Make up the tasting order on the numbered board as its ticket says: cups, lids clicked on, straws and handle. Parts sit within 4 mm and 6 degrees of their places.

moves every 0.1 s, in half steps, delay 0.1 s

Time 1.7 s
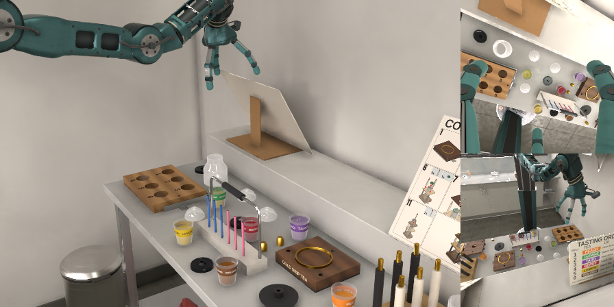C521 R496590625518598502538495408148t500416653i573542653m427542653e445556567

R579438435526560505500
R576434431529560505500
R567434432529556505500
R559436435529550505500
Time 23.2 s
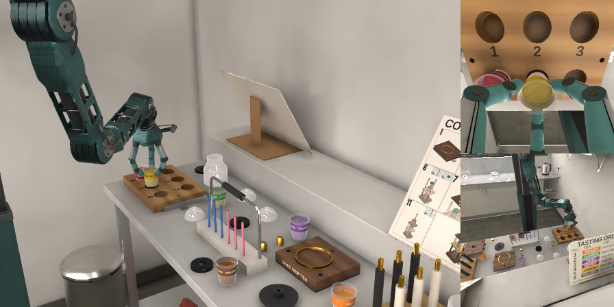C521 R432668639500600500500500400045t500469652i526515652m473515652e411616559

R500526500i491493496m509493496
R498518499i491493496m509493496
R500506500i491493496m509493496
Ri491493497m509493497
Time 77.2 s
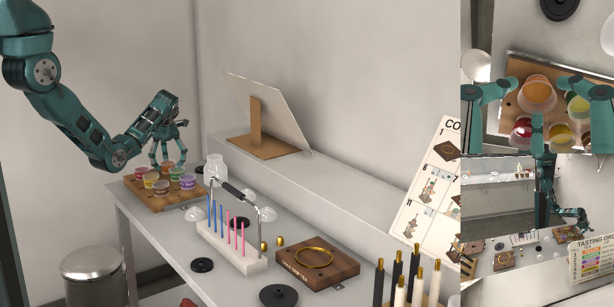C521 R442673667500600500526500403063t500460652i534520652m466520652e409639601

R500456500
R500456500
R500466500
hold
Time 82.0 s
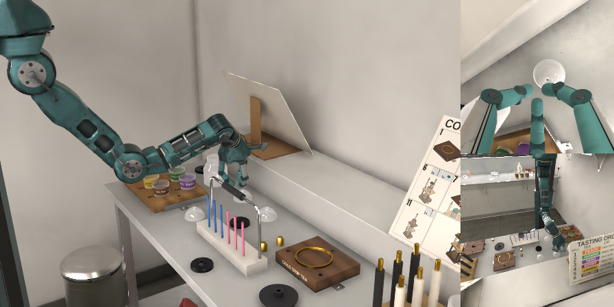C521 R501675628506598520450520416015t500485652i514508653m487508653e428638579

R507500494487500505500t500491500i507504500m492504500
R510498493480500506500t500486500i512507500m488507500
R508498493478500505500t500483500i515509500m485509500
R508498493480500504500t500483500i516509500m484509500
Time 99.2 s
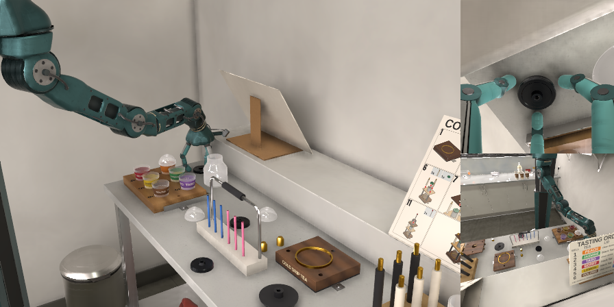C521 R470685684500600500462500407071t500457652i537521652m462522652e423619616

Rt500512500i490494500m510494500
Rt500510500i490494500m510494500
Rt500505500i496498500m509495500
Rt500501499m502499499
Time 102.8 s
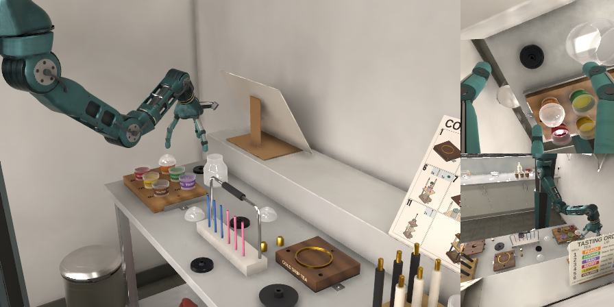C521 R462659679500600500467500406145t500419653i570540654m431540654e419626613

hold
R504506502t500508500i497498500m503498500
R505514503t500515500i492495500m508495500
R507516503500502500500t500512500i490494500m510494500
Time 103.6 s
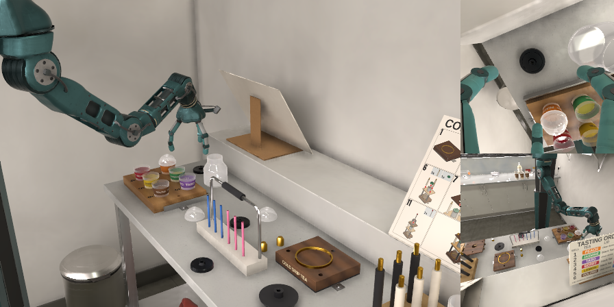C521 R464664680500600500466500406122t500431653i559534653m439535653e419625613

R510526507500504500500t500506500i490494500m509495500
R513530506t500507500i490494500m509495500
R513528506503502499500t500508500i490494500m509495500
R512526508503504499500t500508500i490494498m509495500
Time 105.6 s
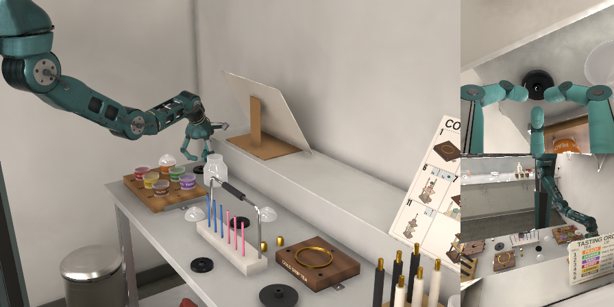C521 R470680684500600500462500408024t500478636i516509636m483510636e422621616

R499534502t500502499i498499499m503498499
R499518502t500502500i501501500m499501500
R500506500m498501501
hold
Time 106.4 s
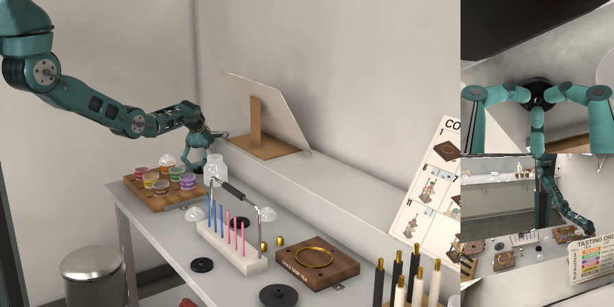C521 R469687684500600500462500408022t500481636i516509636m483510636e422620616

Rt500504500i496498500m504498500
Rt500504500i496498500m504498500
Rt500504500i496498500m504497500
Rt500500499i499499499m502499499
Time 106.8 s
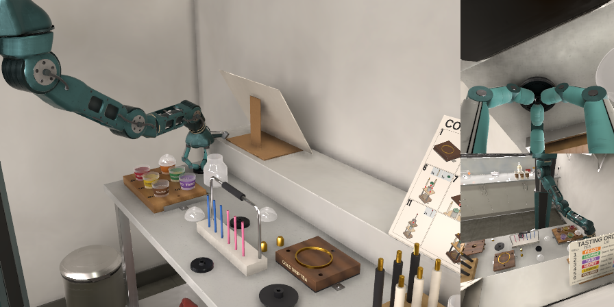C521 R469687684500600500462500408012t500487636i512507636m487507637e422620616

Rt500501497i496498496m504498496
R500500500
R498486499500496500500t500502499i496498497
R495474496500492500500
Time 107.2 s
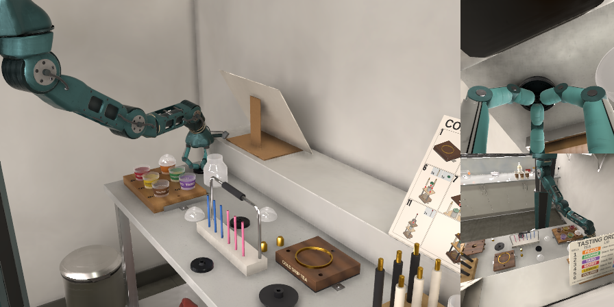C521 R469687684500600500462500408011t500487635i512507636m488507636e422620616

R493474490500484500500
R492482488500478500500
R492488490500478500500
R493494492500484500500
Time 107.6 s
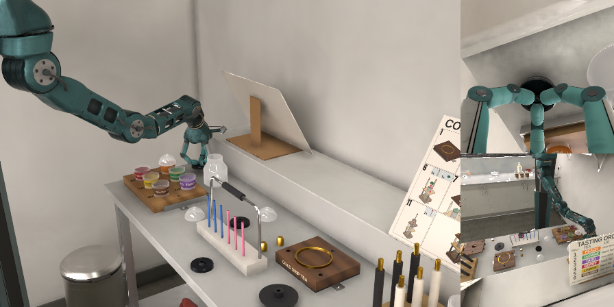C521 R468682683500600500470500405011t500487636i512507636m488507636e422623614

R495496496500492500500
hold
hold
hold
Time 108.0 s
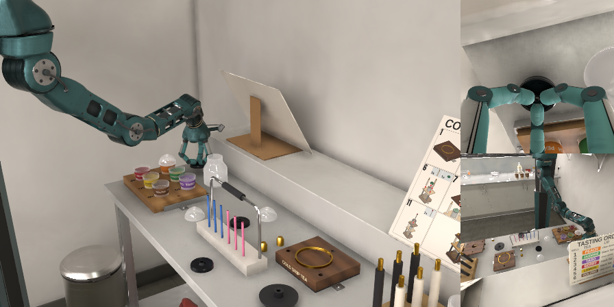C521 R467681681501600500480500402011t500487636i512507636m488507636e421624613

R500494500
R500482500e502480501
R500466500e502462501
R500458500e502454501
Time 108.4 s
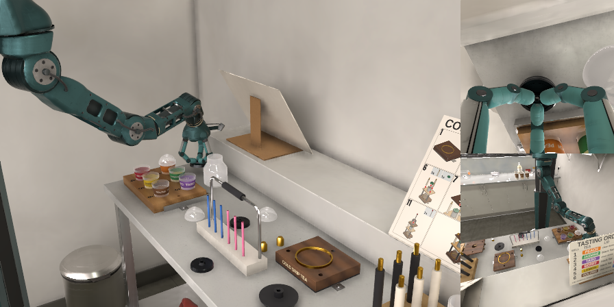C521 R467680681500600500480500402011t500487636i512507636m488507636e421623613

R500462500e500460500
R500474500e500472500
R500488500
hold
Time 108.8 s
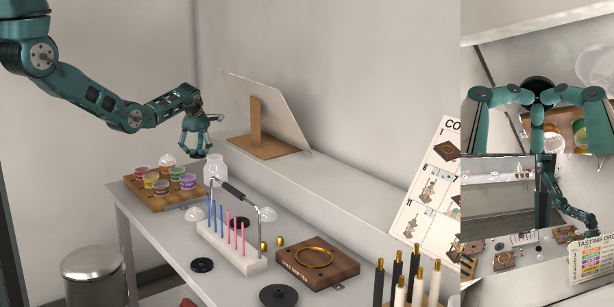C521 R467672681501600500480500402011t500487636i512507636m488507636e422614613

hold
hold
R488484492500498500500
R472470485
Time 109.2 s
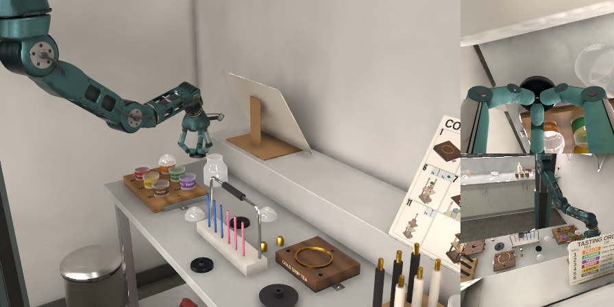C521 R467671681500600500480500402011t500487636i512507636m488507636e421614613

R450458470500494500500
R433450460499492502500
R417456451499488502500
R406470446499486502500
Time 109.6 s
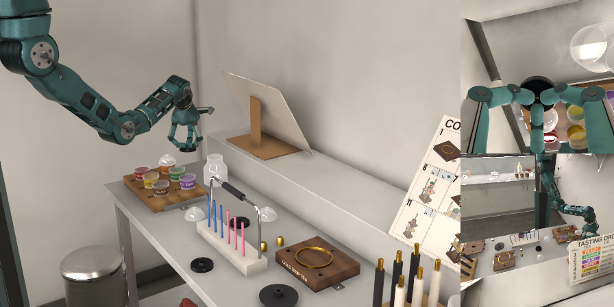C521 R457662675501600501484501401011t500487636i512507636m488507636e415623607

R401490443497486501500
R402508441497486501500
R408522446497486501500
R420528454499488502500
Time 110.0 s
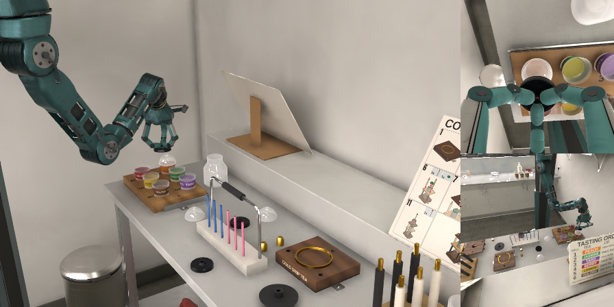C521 R436659663501600501494501400011t500487636i512507636m488507636e403634597

R441526466t500502498i497497498m502498498
R462520478498496504500
R483512490
hold
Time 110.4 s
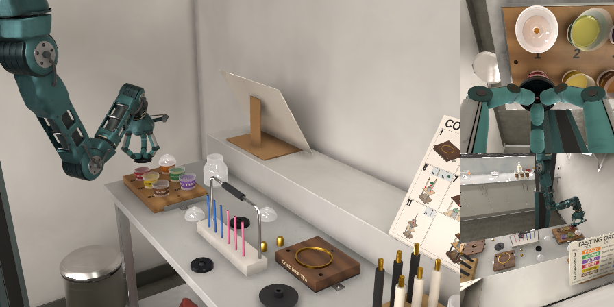C521 R423664655500600501500501400011t500487636i512507636m488507636e394639588

hold
hold
R499514497502500496500
R499528497503500493500i497497498m502498499
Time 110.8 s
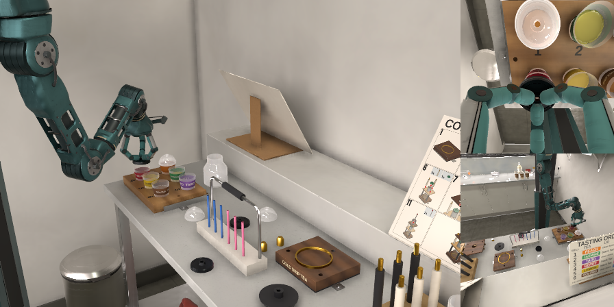C521 R422665655500600500500500400011t500487636i512507636m488507636e394640587

R498528499503500493500i497497498m502498499
R498520499i497497498m502498499
R500512500i497497498m502498499
Ri499498499m501499500
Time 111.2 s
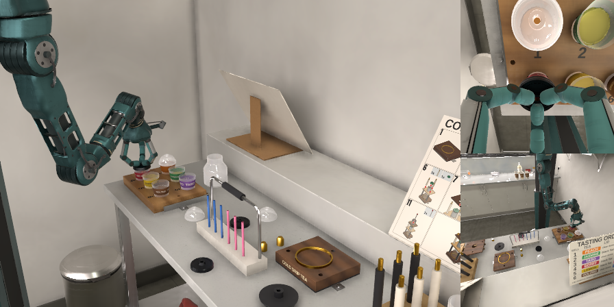C521 R422670655504600502500502400011t500487636i512507636m488507636e392641584

Ri499498498m501498499
Ri499498498m501498499
Rt500501499i499498499m501499499
Rt500501500i500499500m500499500
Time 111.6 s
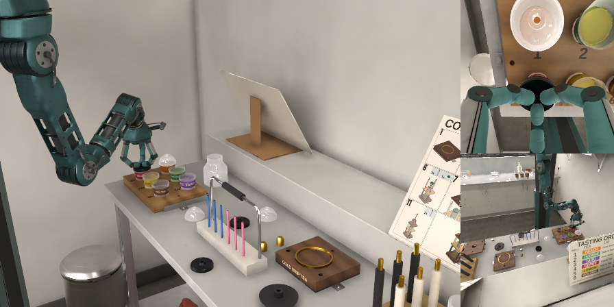C521 R422671655504600502500502400011t500487635i512507636m488507636e391641583

Rt500499500i500500501m499500500
Rt500498500i501501500m499501500
Rt500497500i502501500m498501500
Rt500497500i503502500m497502500
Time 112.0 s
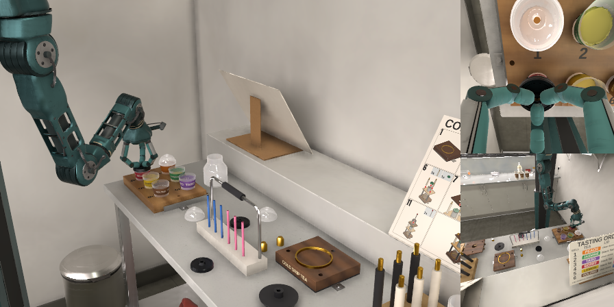C521 R422671655504600502500502400011t500486636i512507636m488507636e391641583

Rt500496500i504502500m496502500
hold
Rt500498500
Rt500499501
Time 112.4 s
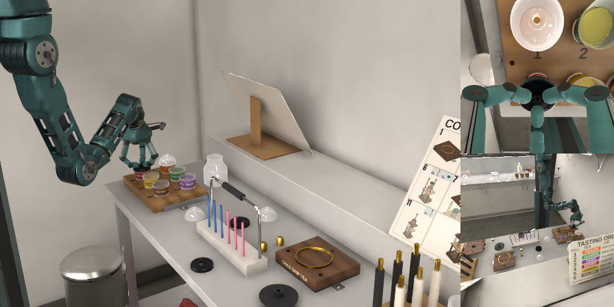C521 R422671655504600502500502400020t500482636i515509636m484509636e391641583

hold
hold
R498502499497500505500t500501500m501500500
R498502499494500508500
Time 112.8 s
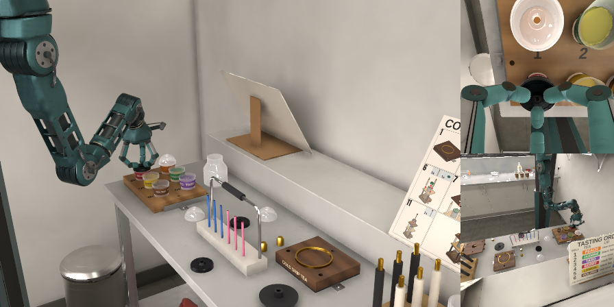C521 R422671655504600502500502400022t500481636i516509636m483510636e391641583

R500504500
R500504500
R500504500
hold
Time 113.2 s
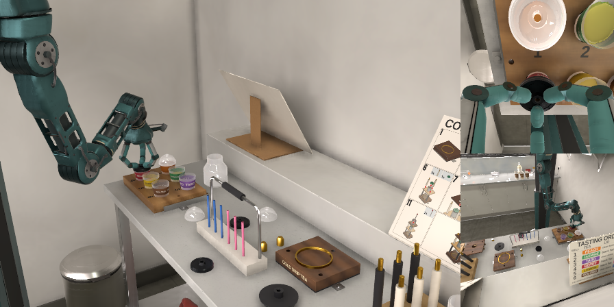C521 R422672655500600500500500400021t500482636i516509636m484509636e393641585

R500506500i500500501
hold
R500508500t500500501m500500501
R500512500
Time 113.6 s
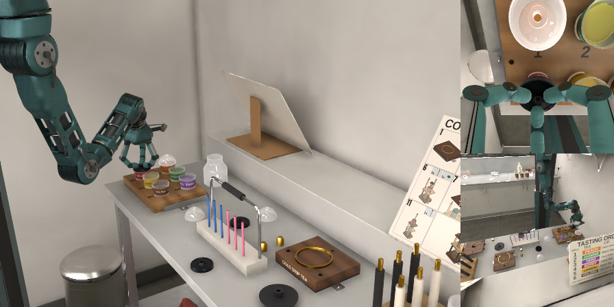C521 R422672655500600500500500400020t500482636i516509636m484509636e393641585

R501516498
R501520498
R500524500
R501528498m500500502
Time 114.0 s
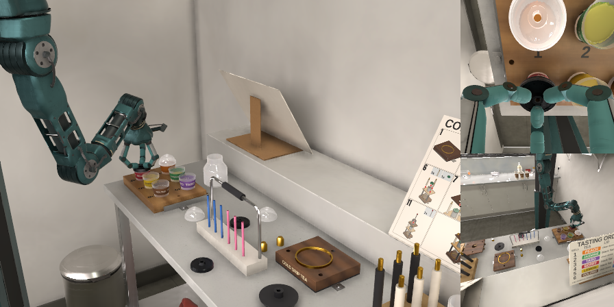C521 R422672655501600501500501400020t500482636i516509636m484509636e392641584

R501528498t500499502
Rt500499502m499500502
Rt500501500i498499500m502499500
Rt500503499i495497498m505497498
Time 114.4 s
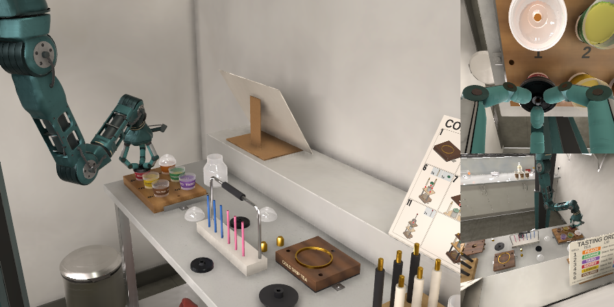C521 R422672655501600501500501400020t500482635i516509635m484509635e392641584

R499524497t500504498i494497497m506497497
R499506497t500502500i497498499m503498499
R500488496t500498502i501501502m498501502
R503476488499502502500t500495504i504502504m496502504
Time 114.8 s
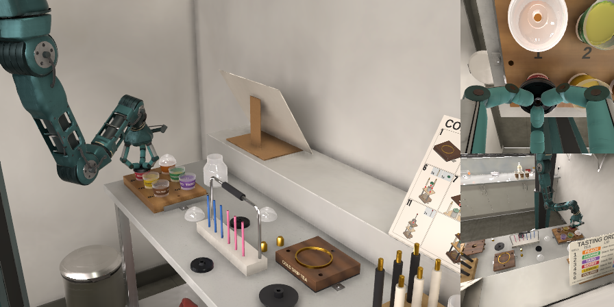C521 R422673655500600500500500400013t500486633i513507633m488507633e392641584

R510474474500506500500m496503503
R521482446500512500500m497502502
R532488420500518500500t500499500
R539496401500524500500
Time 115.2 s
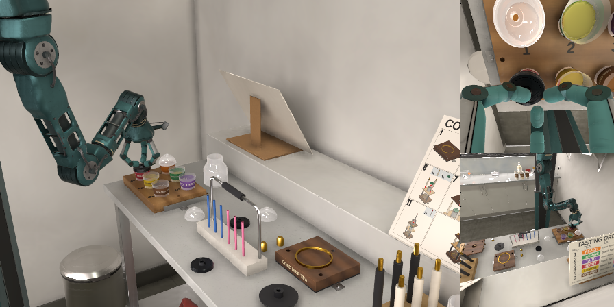C521 R424668651500600500497500400021t500481637i516509636m484509636e392642582

R540502391500530500500
R538504385498534499500
R539504383498534499500
R538506385497536501500
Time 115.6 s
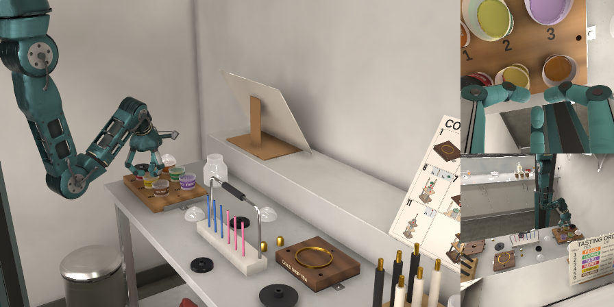C521 R433668625500600501474501403022t500481636i517510637m484510636e387644569

R538508385497538501500
R540510386498538499500
R540510384498538499500
R540510384496540498500
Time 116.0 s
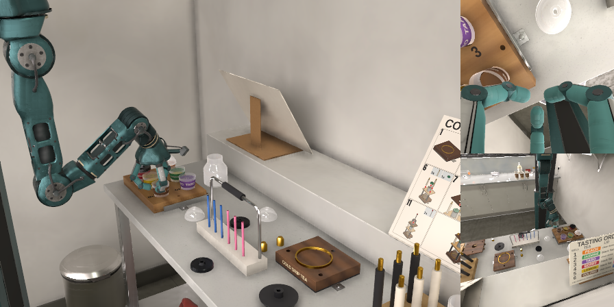C521 R441669600499600501449501414022t500481636i517510637m484510636e380645562

R544510386496540498500
R546510387498538499500
R549512388498538499500
R553512390497538501500
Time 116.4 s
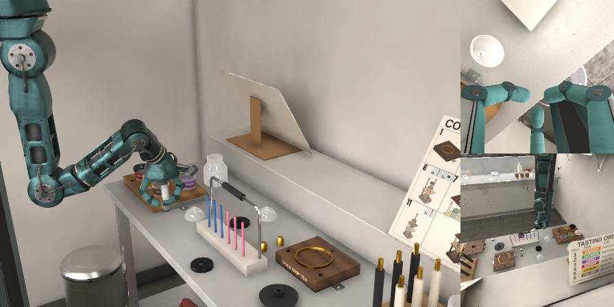C521 R449671578500600501428501431022t500481636i517510637m483510636e379645562

R556514389496536500500
R561514392496534498500
R563516397498532499500
R563516406498528499500
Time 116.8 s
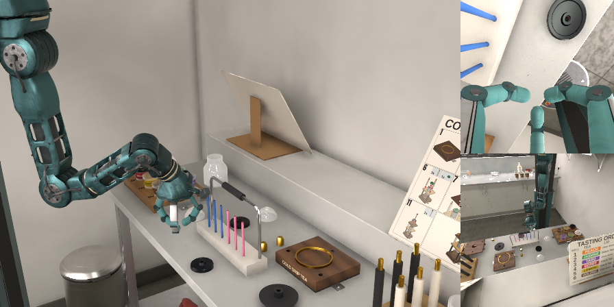C521 R462674552500600501410500456022t500481636i517510637m483510636e389644560

R561516416498522499500
R548514439496516498500
R534512461496510498500
R517506482
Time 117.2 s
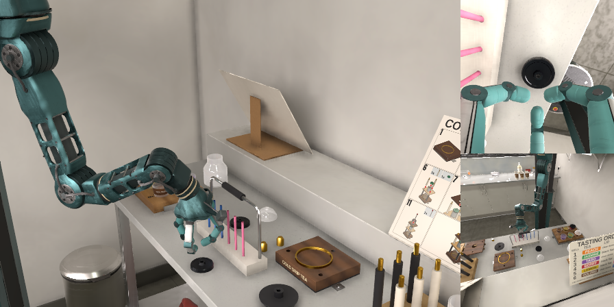C521 R474678534499600501404500472022t500481636i517510637m483510636e400642553

hold
R500500500
hold
R500504500
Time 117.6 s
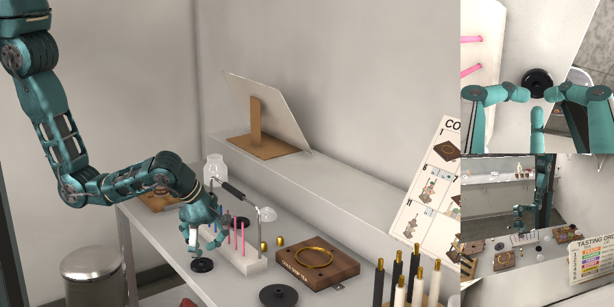C521 R476678532500600500404500474022t500481636i517510637m483510636e402641552

R502520501
R502536501
R499540502
R499534502
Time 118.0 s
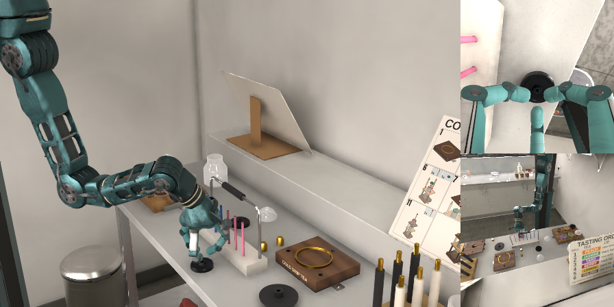C521 R476683532500600500404500473022t500481636i517510637m483510636e401642553

R500520500
hold
hold
hold
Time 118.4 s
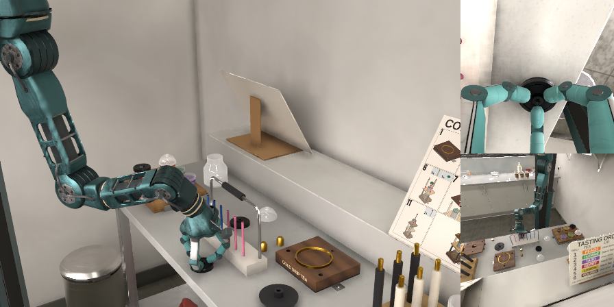C521 R476687532500600500404500473022t500481636i517510637m483510636e400642553

Rt500505500i495497500m504498500
hold
Rt500505500m504498500
Rt500504500i495497500m504498500
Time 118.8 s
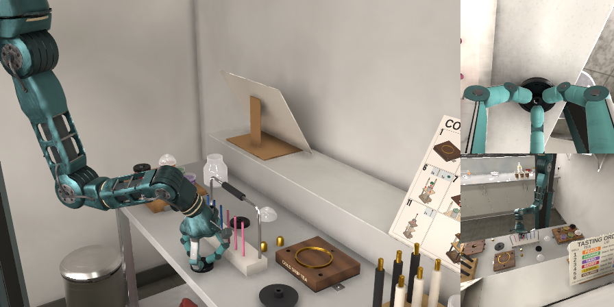C521 R476687532500600500404500473016t500484636i514508637m486508636e400642553

Rt500504500i495497500m504498500
Rt500500499i499499499m501499500
Rt500501498i497498496m504498497
Rt500502497i496498495m505497496
